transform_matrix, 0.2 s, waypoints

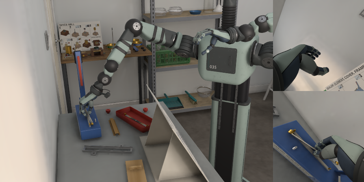R 526 -537 78, 1 -4 -100, 73 -68 3, 0, tips 13 35 104, 20 46 105, 6 45 106, -8 34 54. L 434 2 452, 59 -50 -64, -49 41 -77, 49, tips 12 -8 104, 17 -70 105, 4 -70 105, -11 -71 102. Base. Camera 1567 433 755, -78 -50 -37, -53 85 -4
right matrix: 0.684 0.730 0.006 0.526 0.729 -0.683 -0.036 -0.537 -0.022 0.029 -0.999 0.078; gripper: 0.000; thumb: 0.013 0.035 0.104; index: 0.020 0.046 0.105; middle: 0.006 0.045 0.106; ring: -0.008 0.034 0.054
left matrix: -0.640 -0.493 0.589 0.434 -0.768 0.405 -0.495 0.002 0.005 -0.770 -0.638 0.452; gripper: 0.049; thumb: 0.012 -0.008 0.104; index: 0.017 -0.070 0.105; middle: 0.004 -0.070 0.105; ring: -0.011 -0.071 0.102
base: 0.000 0.000 0.000

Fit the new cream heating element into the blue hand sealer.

right matrix: 0.691 0.722 0.043 0.511 0.723 -0.689 -0.051 -0.525 -0.007 0.066 -0.998 0.099; thumb: 0.013 0.042 0.102; index: 0.020 0.044 0.105; middle: 0.005 0.041 0.104; ring: -0.008 0.034 0.053
left matrix: -0.640 -0.491 0.591 0.434 -0.768 0.406 -0.495 0.002 0.003 -0.771 -0.637 0.452; thumb: 0.013 -0.008 0.104
